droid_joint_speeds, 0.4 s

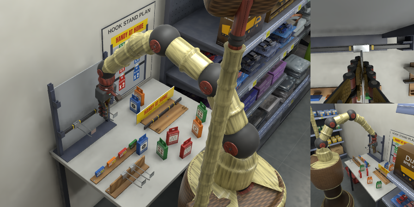R joints -16 37 29 72 0 36 -3, 697 188 158, 9 3 -100, 32 -95 0, 3. Torso joints 301. Camera -554 788 1447, 61 -44 -66, -54 -84 6

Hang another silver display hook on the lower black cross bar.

[0.00, 0.00, 0.00, 0.00, 0.00, 0.00, 0.00, 0.87, 0.000]
